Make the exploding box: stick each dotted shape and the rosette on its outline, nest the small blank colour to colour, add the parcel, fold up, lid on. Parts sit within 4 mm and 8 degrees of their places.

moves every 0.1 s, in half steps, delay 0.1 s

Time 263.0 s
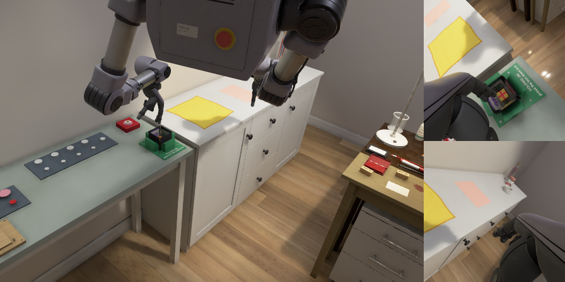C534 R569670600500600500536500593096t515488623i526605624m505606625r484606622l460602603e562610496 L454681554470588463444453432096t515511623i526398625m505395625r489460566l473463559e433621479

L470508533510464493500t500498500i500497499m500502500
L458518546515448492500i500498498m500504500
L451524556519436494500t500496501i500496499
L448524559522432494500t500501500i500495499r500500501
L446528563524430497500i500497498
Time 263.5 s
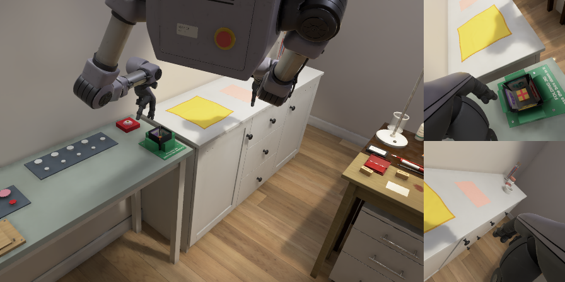C534 R569670600500600500536500593096t515488623i526605624m505606625r484606622l460602603e562610496 L447684563487593464469462413088t515505625i525403627m505400625r489459565l473463559e424617482

L446530560524430500500
L449532560524430502500i500500499
L449534560524430505500i500498499
L449536560522430509500i500498499
L452538560521428511500i500498499
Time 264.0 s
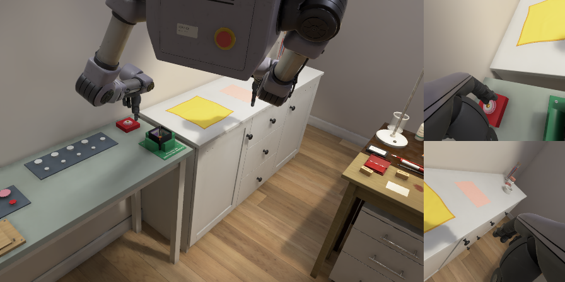C534 R569670600500600500536500593096t515488623i526605624m505606625r484606622l460602603e562610495 L434692579505598482527481406088t515506625i525404627m505401625r489460566l473463559e426618486

L456540556519434512500i500498499
L461542549516442512500i500498499
L471544537512456510500i501494498
L483540523507472507500i500498499
L495526510503488506500i501493498
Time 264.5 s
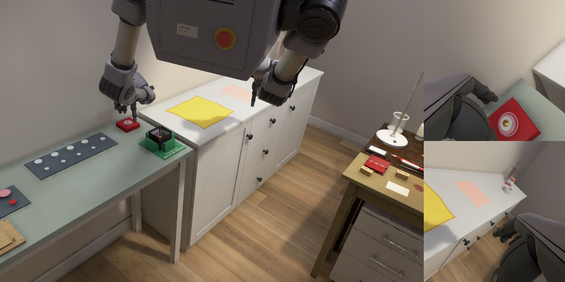C534 R569670600500600500536500593096t515488623i526605624m505606625r484606622l460602603e562610495 L424701592503600498571496429087t515506625i525408628m505401625r489460566l473463559e439621501

Li500498499
Li501493498
Li500498499
L499504499i501493498
L499514496i500498499
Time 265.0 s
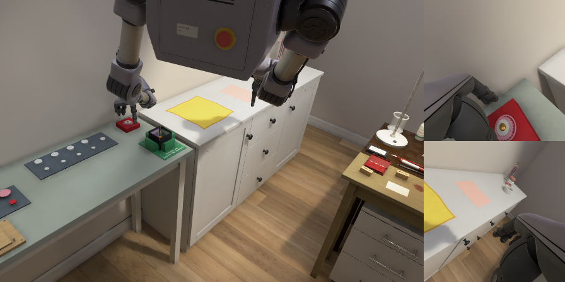C534 R569670600500600500536500593096t515488623i526605624m505606625r484606622l460602603e562610496 L423706594500600500576500435087t515506625i525407628m505401625r489460566l473463559e442621505

L499524496500502500500i501493498
L500532497i500498499
L500532500i501493498
L500530500i500498499
L500522500i501493498
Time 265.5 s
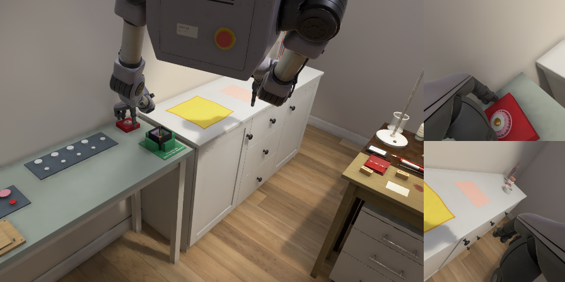C534 R569670600500600500536500593096t515488623i526605624m505606625r484606622l460602603e562610496 L422711594500600500576500435087t515506625i525407628m505401625r489460566l473463559e445621508

Li500498499
L500504500t500499500i501489497m500501500
Lt500494501i501493498m500503500r500500499l500500499
Lt500490502i501495499m500505501r500500497l500500498
Lt500490502i500499500m500506501l500500497
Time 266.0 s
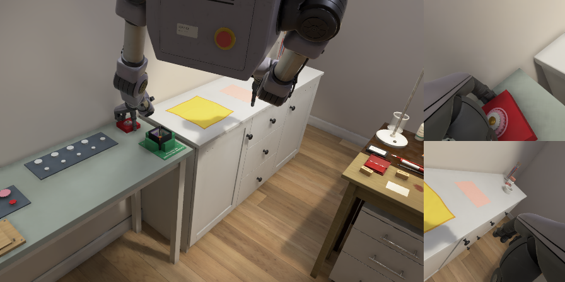C534 R569670600500600500536500593096t515488623i526605624m505606625r484606622l460602603e562610495 L422715594500600500576500435088t515505625i525403627m505402625r489460566l473463559e446621510

Lt500491501i500501500m500505500r500500497
Li500504501r500500497l500500498
Lt500495500m500504500l500500498
Lm500505500r500500497l500500498
Lr500500497l500500498
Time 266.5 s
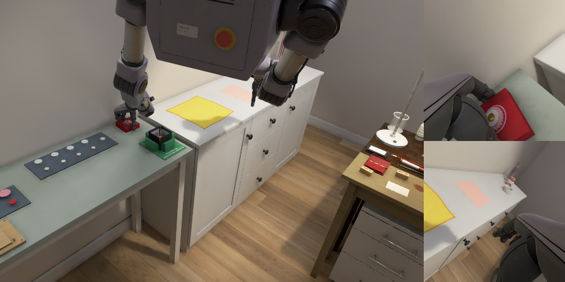C534 R569670600500600500536500593096t515488623i526605624m505606625r484606622l460602603e562610496 L422715594500600500576500435079t515498626i525403627m505405625r489459561l473463556e446621510

Lt500494500l500499498
Lm500503500r500499498l500499498
Lt500497500i500501500m500501500r500500499l500500499
Lt500501500i500499500m500499500r500500501l500501501
L500496500
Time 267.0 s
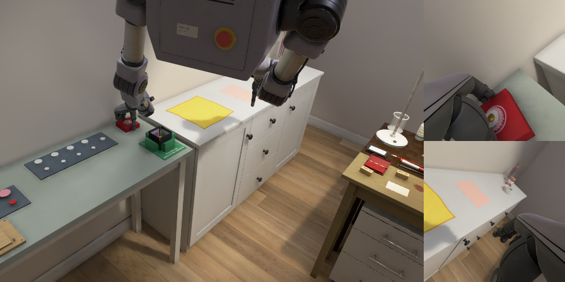C534 R569670600500600500536500593096t515488623i526605624m505606625r484606622l460602603e562610496 L422715594500600500576500435079t515499625i525403627m505406626r488459558l473462553e446621510

L500488500
L500470500
L500450500i500501500
L500452500i500502500
L501474499
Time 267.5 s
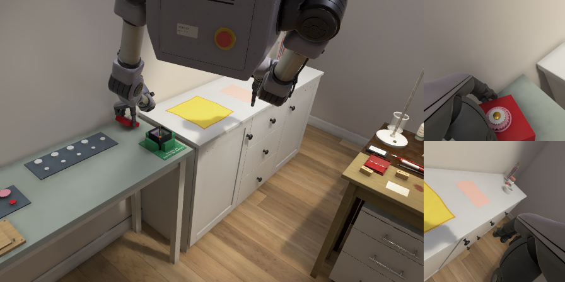C534 R569670600500600500536500593096t515488623i526605624m505606625r484606622l460602603e562610496 L422709594500600500576500435081t515500625i525403627m505405626r488459559l473463554e443621506

Li500502500
L500500500i500502500
Li500503500
hold
hold
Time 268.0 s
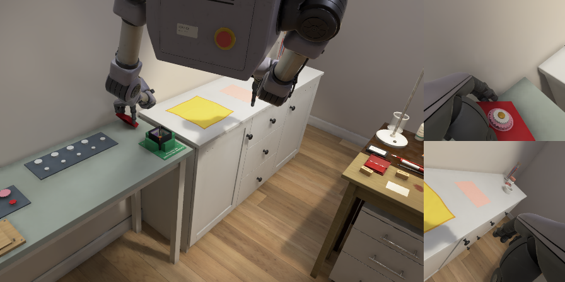C534 R569670600500600500536500593096t515488623i526605624m505606625r484606622l460602603e562610495 L422706594500600500576500435079t515500625i525406627m505405626r488459559l473463554e442621504

L499500501
hold
Lt500499501
hold
hold
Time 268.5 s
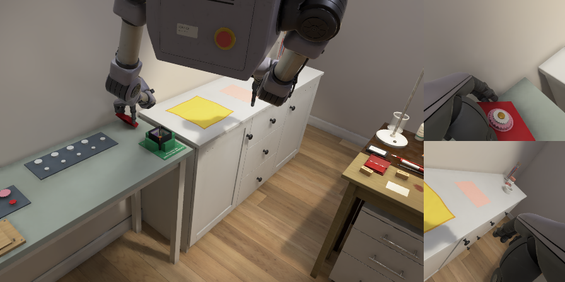C534 R569670600500600500536500593096t515488623i526605624m505606625r484606622l460602603e562610496 L422706594500600500576500435079t515500626i525407627m505405626r488459559l473463554e442621504

hold
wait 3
Lt500499499
hold
hold
L501500499
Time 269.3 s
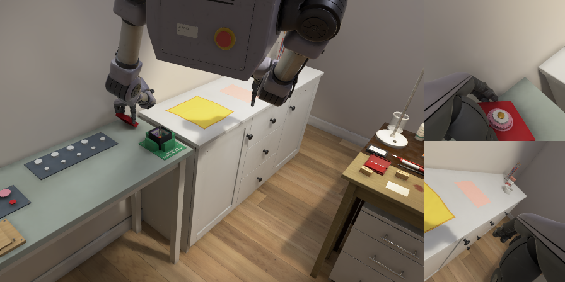C534 R569670600500600500536500593096t515488623i526605624m505606625r484606622l460602603e562610496 L422706594500600500576500435078t515499625i525407627m505405626r488459559l473463554e442621504

hold
hold
hold
L496474493500498500500t501499501
L491448484500494500500
